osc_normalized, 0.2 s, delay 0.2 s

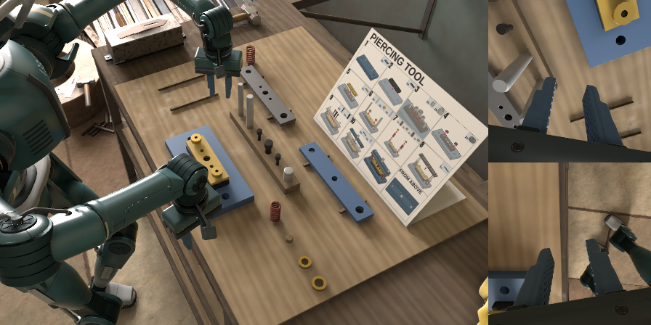R 465 -198 144, 1 0 -100, -72 -69 0, 35. L 480 220 178, 0 0 -100, -100 8 0, 30. Base. Camera 605 -768 1065, -4 65 -76, 100 6 -1

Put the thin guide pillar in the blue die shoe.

[0.000, 0.000, 0.000, 0.000, 0.000, 0.000, 0.36, 0.096, 0.125, 0.048, 0.002, -0.004, 0.305, 0.45, 0.000, 0.000, 0.000]
